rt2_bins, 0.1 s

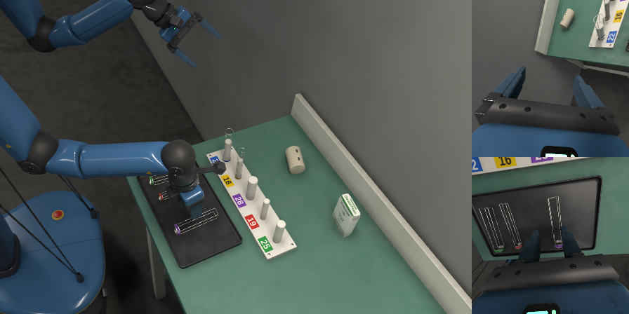R 519 -363 931, 15 6 -99, 27 -96 -2, 42. L 638 15 1125, 71 -25 -66, -71 -21 -68, 94. Camera 367 -1010 1924, 24 60 -76, 96 -28 8

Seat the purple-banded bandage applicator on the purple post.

0 123 123 124 123 138 127 141 128 128 128 128 128 128 0
